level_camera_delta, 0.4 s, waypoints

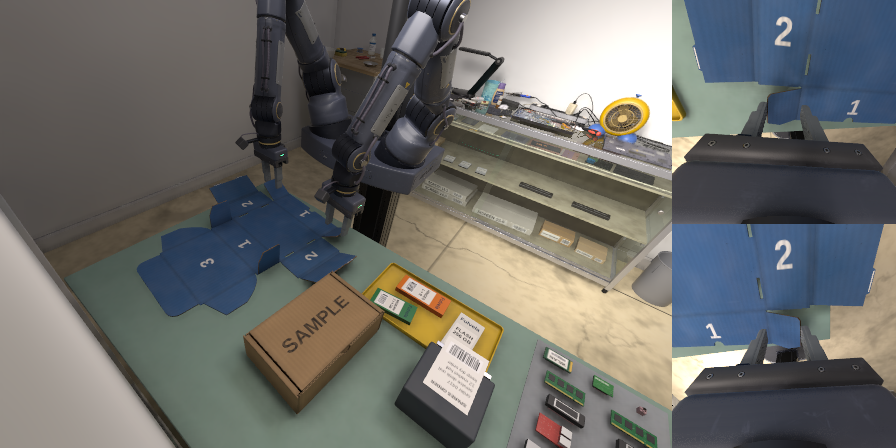R -150 532 844, 5 100 -5, -71 7 70, 48. L 53 532 645, -5 100 5, -72 -7 69, 48. Base. Camera 1405, 6 63 77, 100 -10 0

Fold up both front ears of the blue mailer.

R530480470498499499498 L470480530501500502498 B500500500
